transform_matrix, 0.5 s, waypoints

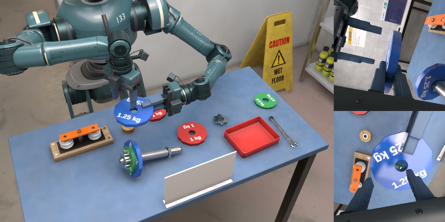R 411 -39 264, 2 -1 -100, 87 50 1, 63. L 432 23 222, 0 -100 -3, -1 3 -100, 14. Base. Camera 1267 -283 1056, -66 30 -69, 42 91 0
right matrix: -0.495 0.869 0.015 0.411 0.869 0.495 -0.012 -0.039 -0.018 0.007 -1.000 0.264; gripper: 0.063
left matrix: -1.000 -0.013 0.000 0.432 0.000 0.027 -1.000 0.023 0.013 -1.000 -0.027 0.222; gripper: 0.014
base: 0.000 0.000 0.000

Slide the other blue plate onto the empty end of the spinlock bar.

right matrix: -0.326 0.945 0.029 0.556 0.938 0.327 -0.114 -0.056 -0.117 -0.010 -0.993 0.282; gripper: 0.060
left matrix: -1.000 -0.012 0.001 0.451 -0.001 0.005 -1.000 0.139 0.012 -1.000 -0.005 0.281; gripper: 0.000
